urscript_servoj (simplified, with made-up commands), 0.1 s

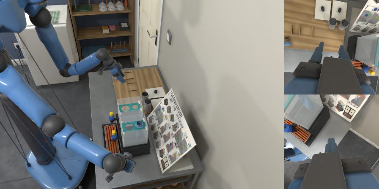R joints 23 44 48 35 -91 -87, 684 -332 200, 24 52 -82, 91 -42 0, 0. L joints -5 6 123 -10 -101 17, 530 218 262, 47 14 -87, 29 -96 1, 50. Torso joints 780. Base. Camera 785 -861 1194, -8 71 -70, 99 14 3
right: servoj([0.3999, 0.7655, 0.8436, 0.6090, -1.5808, -1.5210])
right: rq_move(255)
left: servoj([-0.0810, 0.1026, 2.1448, -0.1798, -1.7556, 0.2989])
left: rq_move(119)
set_torso([0.780])
set_base([0.000, 0.000, 0.0000])

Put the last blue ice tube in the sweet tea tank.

left: servoj([0.0504, 0.0248, 2.1828, -0.1191, -1.6997, 0.1965])
set_base([0.000, 0.000, -0.0003])
